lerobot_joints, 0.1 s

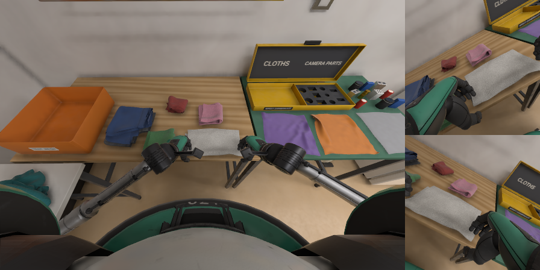R joints -13 57 -25 137 15 -59 61, 330 -163 62, -2 22 -98, 100 0 -2, 37, tips 15 21 124, 21 72 125, 4 73 126, -12 73 122, -27 75 109. L joints 0 35 -42 132 0 -73 59, 332 60 60, -1 -21 -98, -100 1 1, 37, tips 15 -21 124, 21 -73 125, 4 -73 125, -12 -73 121, -27 -75 109. Torso joints 328. Base. Head 0 54. Camera 93 0 571, 54 0 -84, 0 -100 0
{"right_j1.pos": -12.8, "right_j2.pos": 56.7, "right_j3.pos": -24.8, "right_j4.pos": 136.8, "right_j5.pos": 14.5, "right_j6.pos": -58.8, "right_j7.pos": 61.5, "right_grip.pos": 38, "right_thumb_x.pos": 15.2, "right_thumb_y.pos": 21.0, "right_thumb_z.pos": 124.2, "right_index_x.pos": 21.2, "right_index_y.pos": 72.5, "right_index_z.pos": 125.4, "right_middle_x.pos": 4.2, "right_middle_y.pos": 72.6, "right_middle_z.pos": 125.6, "right_ring_x.pos": -12.4, "right_ring_y.pos": 72.6, "right_ring_z.pos": 121.6, "right_little_x.pos": -27.3, "right_little_y.pos": 75.5, "right_little_z.pos": 109.1, "left_j1.pos": -0.4, "left_j2.pos": 35.4, "left_j3.pos": -42.1, "left_j4.pos": 132.3, "left_j5.pos": 0.1, "left_j6.pos": -73.2, "left_j7.pos": 58.8, "left_grip.pos": 38, "left_thumb_x.pos": 15.3, "left_thumb_y.pos": -20.9, "left_thumb_z.pos": 124.2, "left_index_x.pos": 21.0, "left_index_y.pos": -72.5, "left_index_z.pos": 125.2, "left_middle_x.pos": 4.2, "left_middle_y.pos": -72.6, "left_middle_z.pos": 125.2, "left_ring_x.pos": -12.3, "left_ring_y.pos": -73.0, "left_ring_z.pos": 121.3, "left_little_x.pos": -27.2, "left_little_y.pos": -75.1, "left_little_z.pos": 109.2, "t1.pos": 327.9, "forward.pos": 0.0, "left.pos": 0.0, "turn_left.pos": 0.0, "pan.pos": 0.0, "tilt.pos": 54.3}

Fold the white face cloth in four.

{"right_j1.pos": -12.8, "right_j2.pos": 58.0, "right_j3.pos": -24.7, "right_j4.pos": 138.0, "right_j5.pos": 14.4, "right_j6.pos": -58.9, "right_j7.pos": 62.5, "right_grip.pos": 38, "right_thumb_x.pos": 15.0, "right_thumb_y.pos": 20.7, "right_thumb_z.pos": 124.1, "right_index_x.pos": 21.3, "right_index_y.pos": 73.1, "right_index_z.pos": 125.3, "right_middle_x.pos": 4.6, "right_middle_y.pos": 73.2, "right_middle_z.pos": 125.1, "right_ring_x.pos": -12.4, "right_ring_y.pos": 72.7, "right_ring_z.pos": 121.7, "right_little_x.pos": -27.3, "right_little_y.pos": 75.5, "right_little_z.pos": 109.1, "left_j1.pos": -0.5, "left_j2.pos": 35.7, "left_j3.pos": -41.9, "left_j4.pos": 133.5, "left_j5.pos": -0.4, "left_j6.pos": -73.8, "left_j7.pos": 58.9, "left_grip.pos": 38, "left_thumb_x.pos": 15.2, "left_thumb_y.pos": -20.2, "left_thumb_z.pos": 124.2, "left_index_x.pos": 21.1, "left_index_y.pos": -72.4, "left_index_z.pos": 125.2, "left_middle_x.pos": 4.1, "left_middle_y.pos": -72.7, "left_middle_z.pos": 125.3, "left_ring_x.pos": -12.3, "left_ring_y.pos": -73.0, "left_ring_z.pos": 121.3, "left_little_x.pos": -27.3, "left_little_y.pos": -75.3, "left_little_z.pos": 109.2, "t1.pos": 327.6, "forward.pos": 0.0, "left.pos": 0.0, "turn_left.pos": 0.0, "pan.pos": 0.0, "tilt.pos": 54.3}
